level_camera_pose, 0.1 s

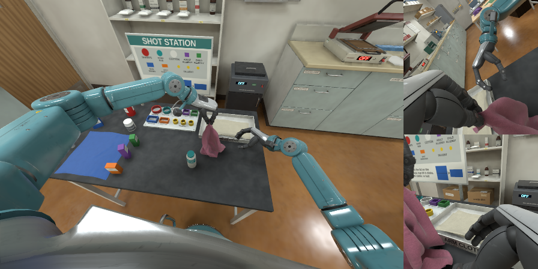R 178 520 375, -71 70 5, 3 -5 100, 42, tips 15 18 124, 21 75 125, 4 75 125. L 33 418 410, 12 99 3, -98 13 -16, 0, tips 16 -41 126, 22 -54 127, 4 -51 126. Base. Camera 609, 0 78 63, 100 0 0
R544630344429570505503495600042t500500500i500500500m500500500 L508604352512599503402513484000t500500500i500500500m500500500 B500500500

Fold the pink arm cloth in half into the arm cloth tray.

R545630343427568508505494600044 L509599351516599504404516476000t500483494i498513495m501505497
